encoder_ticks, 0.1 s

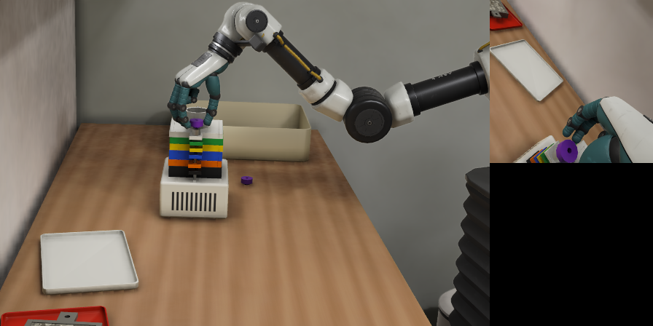R joints 65 13 72 20 -97 -15, 669 -311 208, 0 -1 -100, 97 24 0, 32, tips 15 23 124, 24 70 125, 6 70 125, -10 40 65, -22 39 58. Torso joints 297. Base. Camera 948 1263 623, -23 -93 -30, -97 22 5
2782,2196,2865,2270,946,1881,32,15,23,124,24,70,125,6,70,125,-10,40,65,-22,39,58,297,0,0,2048

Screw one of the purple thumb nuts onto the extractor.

2859,2238,2727,2453,911,1619,23,15,28,124,24,66,125,6,66,125,-10,40,66,-22,39,59,297,0,0,2048
